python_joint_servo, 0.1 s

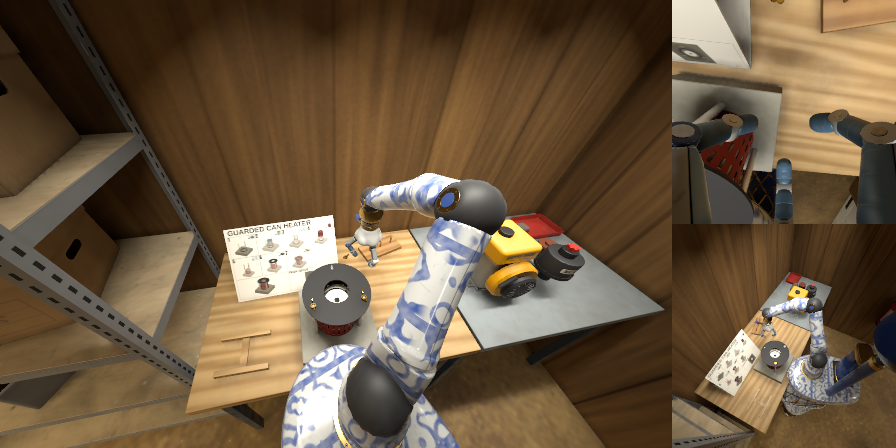R joints -107 -37 -128 107 -36 55 127, 424 -245 209, -2 0 -100, -66 -75 1, 60, tips 0 -38 139, 33 19 139, -33 19 140. Torso joints 590. Base. Camera 14 110 842, 65 -36 -67, -49 -87 0
arm.servo_j([-1.866, -0.649, -2.232, 1.861, -0.624, 0.969, 2.211])
arm.gripper.move(0.060)
arm.move_thumb(0.000, -0.038, 0.139)
arm.move_index(0.033, 0.019, 0.139)
arm.move_middle(-0.033, 0.019, 0.140)
torso.move(0.590)
base.move(0.000, 0.000, 0.000)

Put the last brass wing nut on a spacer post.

arm.servo_j([-1.957, -0.795, -2.281, 1.753, -0.738, 0.953, 2.434])
arm.move_index(0.032, 0.019, 0.139)
